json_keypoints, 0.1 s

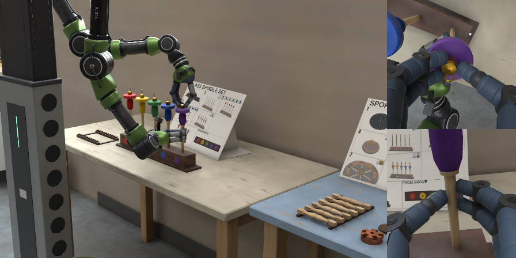R 378 -277 145, 99 -12 0, -12 -99 0, 6, tips 0 -12 145, 12 12 146, -12 12 146. L 385 -281 263, -1 3 -100, 19 -98 -3, 11, tips 0 15 144, 12 -12 146, -12 -14 146. Base. Camera -1142 -1767 740, 70 66 -26, 68 -73 0
{"right": {"points": [258.4, -262.2, 145.4, 379.2, -263.6, 145.3, 376.0, -289.8, 145.4], "thumb": [0.0, -11.8, 145.1], "index": [11.5, 12.0, 145.8], "middle": [-11.5, 11.6, 146.4]}, "left": {"points": [386.4, -284.7, 382.9, 388.3, -295.9, 262.4, 382.5, -265.7, 263.5], "thumb": [0.0, 14.7, 144.0], "index": [11.5, -12.3, 145.7], "middle": [-11.5, -14.1, 146.1]}, "base": [0.0, 0.0, 0.000]}

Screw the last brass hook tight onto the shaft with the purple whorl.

{"right": {"points": [257.8, -276.5, 145.1, 377.8, -267.0, 144.9, 377.7, -287.0, 144.9], "thumb": [0.0, 1.3, 139.5], "index": [11.5, 2.9, 142.2], "middle": [-11.5, 0.9, 142.0]}, "left": {"points": [383.0, -284.5, 381.9, 381.1, -290.0, 261.7, 386.9, -270.9, 262.4], "thumb": [0.0, 10.7, 142.3], "index": [11.5, -9.2, 144.1], "middle": [-11.5, -9.6, 144.2]}, "base": [-0.1, 0.1, 0.000]}
